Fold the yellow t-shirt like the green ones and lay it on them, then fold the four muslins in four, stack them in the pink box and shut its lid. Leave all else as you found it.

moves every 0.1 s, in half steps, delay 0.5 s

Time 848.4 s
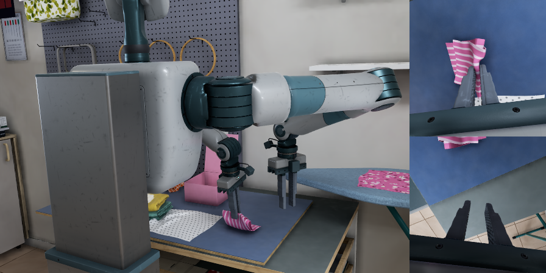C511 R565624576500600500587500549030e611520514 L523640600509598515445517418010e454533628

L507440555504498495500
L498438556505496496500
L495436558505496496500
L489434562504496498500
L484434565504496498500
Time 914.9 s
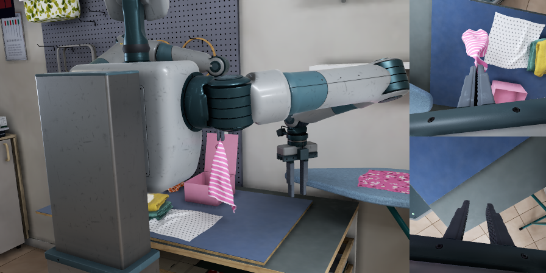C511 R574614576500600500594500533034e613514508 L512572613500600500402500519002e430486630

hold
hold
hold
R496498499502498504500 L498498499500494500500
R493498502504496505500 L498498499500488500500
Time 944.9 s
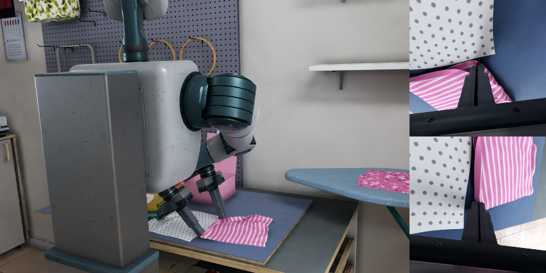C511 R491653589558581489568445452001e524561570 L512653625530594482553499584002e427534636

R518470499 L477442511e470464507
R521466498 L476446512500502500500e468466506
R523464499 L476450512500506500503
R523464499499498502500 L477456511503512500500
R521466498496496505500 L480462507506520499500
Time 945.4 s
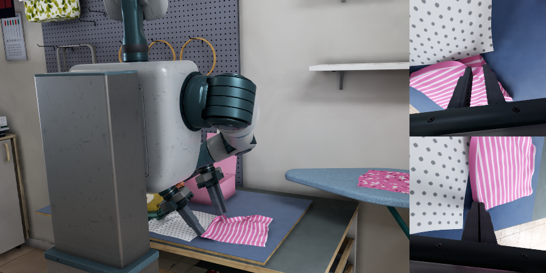C511 R491652590558581489568445452001e524561570 L511648626530594482553499584022e425531637

R523468499497492508500 L480466507508524499500
R523468499497490510500 L481468506510528497500
R523468499496490512500 L480468507510530497500
R523468502498490513500 L478468506510530497500
R524468501498490513500e551466495 L478470506510532497500
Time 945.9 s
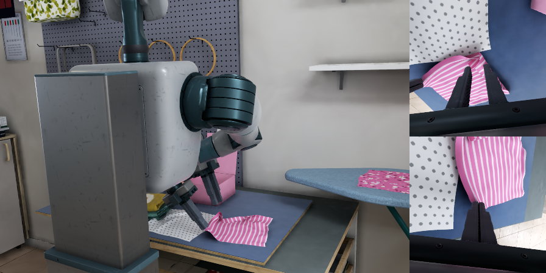C511 R495646590557581489569445452001e529557571 L507638628530594482556498583025e418524638

R524468501498488513500 L478470503510532497500
R527466500498488513500 L478472503511534498500
R527468500497488515500 L478472503511534498500
R529466501497488515500 L479474502511534498500
R529466501497488515500 L477474501511536498500e483488500
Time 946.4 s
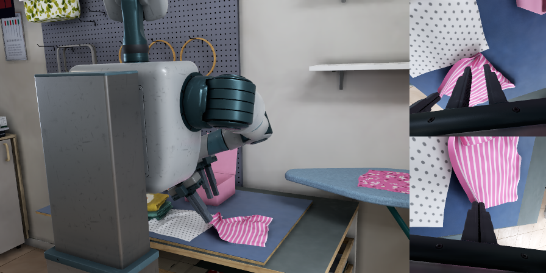C511 R499640590552585491575449458001e538552571 L503632630528594482569493572025e413520638

R529466501497486515500 L479476502512536497500e486486499
R529464501497486515500 L477476501512536497500e486486499
R527464500497486515500 L478478499512538497500e486490499
R527462500497486515500 L480478497512538497500e486494499
R527462500497486515500 L481480499512538497500e486494499
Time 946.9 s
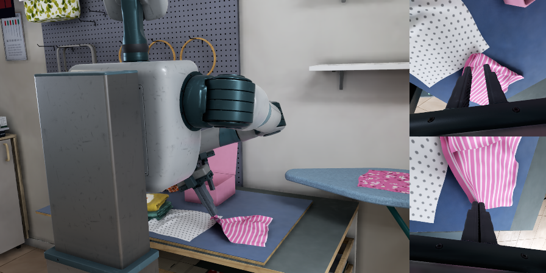C511 R504634591545589493583456465001e549545569 L498627631526595483583487554025e409517638

R526464499497486515500 L482482497512538497500e488492499
R524462501497486515500 L485482497512540497500
R523460499497484515500 L486484495512540497500
R523460499498484513500 L488484493510540493500
R523458499499482512500 L490484493511538488500
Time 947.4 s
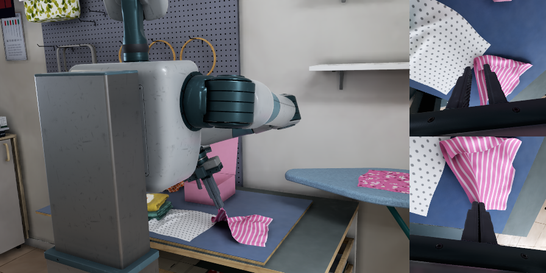C511 R509628592536593495589464474001e560540565 L494623632524596485593482531025e405514638

R522458501499480512500 L492484494509538484500
R522458501499480512500 L493484492510538483500
R520458500499480512500 L494484491509538482500
R521458498499480512500 L493484490509538482500
R521458498499480512500 L494484488510538480500e464512496
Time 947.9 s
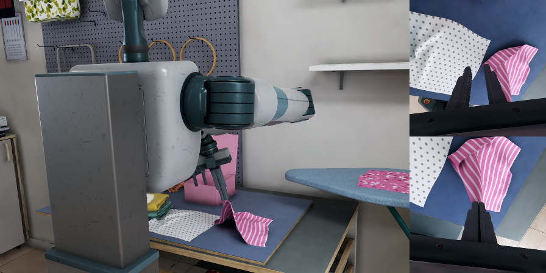C511 R513621592528596495594472483001e570534561 L491620632523596486597478506025e402512638

R518458499499480512500 L494484488508538479500e459512495
R518458499499480512500 L494484488508538479500
R518458499500480510500 L494486488508538479500
R518456499500478510500 L495486486510538480500
R517456497499478512500 L495488486510538480500
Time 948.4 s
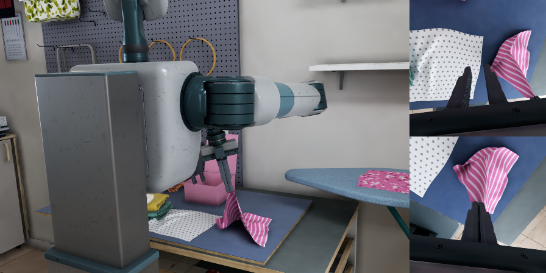C511 R518613593520598498598480497001e578529556 L490617631530594485592467477025e394514637

R517456497499478512500 L495488486510538480500
R516456499499480512500 L495488486508538479500
R516456499499480512500 L495490486508538479500
R513458499499480512500 L495490486508538479500
R513456499499480512500 L497492488509538482500
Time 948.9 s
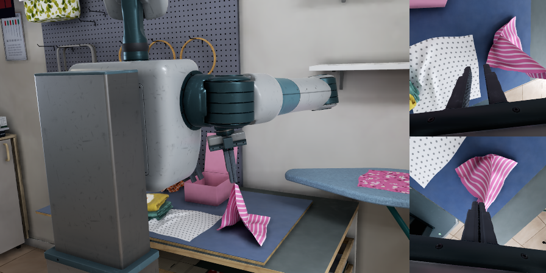C511 R521605593513599500599487510001e585524550 L488614629539590482577457453025e385517636

R513458499498480509500e517476480 L497492488510538480500
R513458499500478507500 L498494489511536478500e482522494
R513458499499478504500 L500494490511534476500e480524493
R513456499500478503500 L503492490512530474500e477528491
R514458501500478500500 L507494488511528471500e476534489
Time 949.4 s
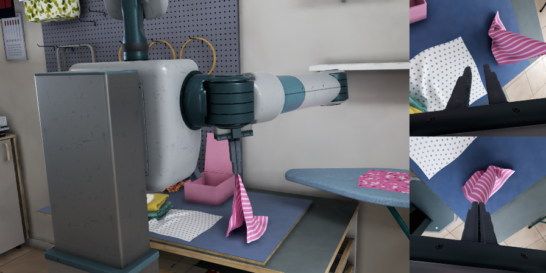C511 R524597593505600500597495524001e590521545 L487612627546586477557452433025e379521634

R514460501500478500500 L511496486513524469500
R514460501500478500500 L511496486513524469500
R514462501500478500500 L515496483514524468500
R513460499500478500500 L516496482513524469500
R513462499500478500500 L517496483513522469500
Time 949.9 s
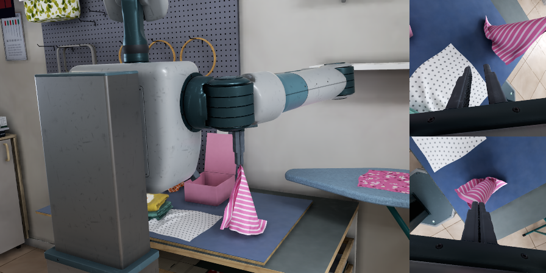C511 R527589593500600500593500538001e593515541 L487611625552581471532450419025e374526632

R513462499500480500500 L519496481513522469500
R513462499500480500500 L521496481513522469500
R510462500500480500500 L521496481513522469500
R508462499500480500500 L521496481511522471500
R508462499500480500500 L521496481511520471500
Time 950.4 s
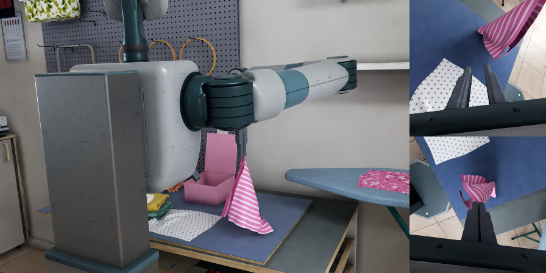C511 R529581594500600500586500551001e594511540 L489611623562572468507454412025e369533630

R507462498500480500500 L521496481510520473500
R506462499500480500500 L521496481510520473500
R506462499500482500500 L521496481510520473500
R504462498500482500500 L520498483510518473500
R502462497500484500500 L520498483510516473500
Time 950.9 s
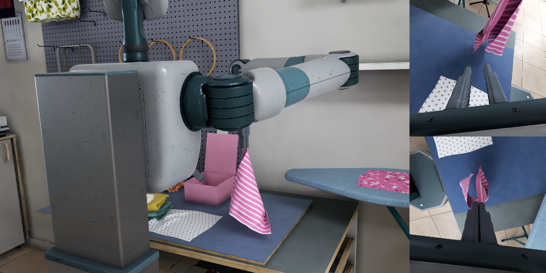C511 R531574595500600500578500562001e595508539 L493611620570561463485462409025e367542628

R502464497500484500500 L519498484507514473500
R501462498501484498500 L519496484507510473500
R500462497500484500500 L522496484506508472500e508544486
R500462497500486500500 L521496485506506472500e509546484
R500464497500486500500 L521498485505506474497
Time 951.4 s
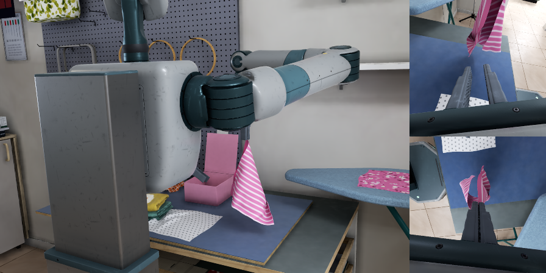C511 R532568595500600500570500571001e595504538 L497610617574552458468471410025e368551625

R501464498500488500500 L522498484505506474500
R500464497500488500500 L522500484505506476500
R500466497500488500500 L521498485505506476500
R501466496500488500500 L519498487504504478500
R501468496500490500500 L519498487503504480500
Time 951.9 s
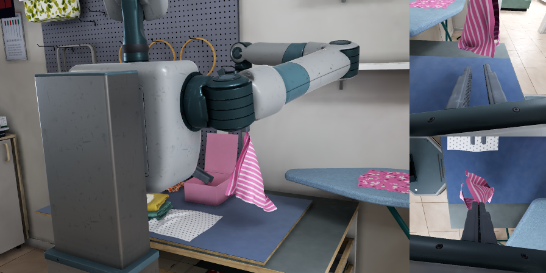C511 R533560595500600500562500579001e594501538 L501610614579539454456484412025e369560623

R501472496500490500500 L517500487503504482500
R500480497 L511498488502504487500
hold
hold
L501498498501500498500
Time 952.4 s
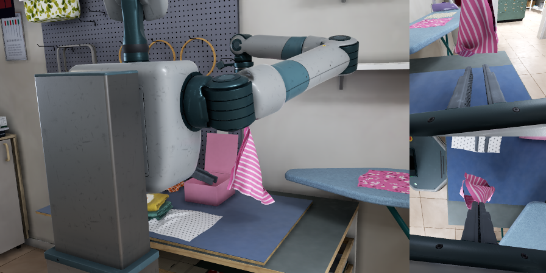C511 R533554595500600500555500584001e594498538 L505610612583527451451494413022e371569619

hold
hold
hold
hold
R501498496
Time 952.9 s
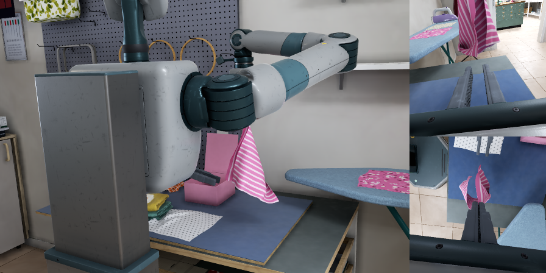C511 R533551595500600500551500586001e593496537 L507610610584521450449500414022e373574617

hold
hold
R502498497
hold
hold
